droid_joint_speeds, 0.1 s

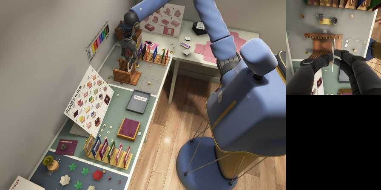R joints -28 136 20 109 -61 35 -24, 678 -477 188, -5 3 -100, -94 33 6, 0, tips 0 -10 176, 15 9 178, -15 9 178. Torso joints 547. Base. Camera 626 655 1204, -2 -62 -78, -100 3 1

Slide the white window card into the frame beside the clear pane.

[-0.20, -0.02, -0.01, 0.07, 0.13, -0.22, 0.10, 1.00, 0.000, 0.000, 0.000, 0.000, 0.000, 0.000, 0.000, 0.000, 0.000, 0.002, 0.000, 0.000, 0.00]
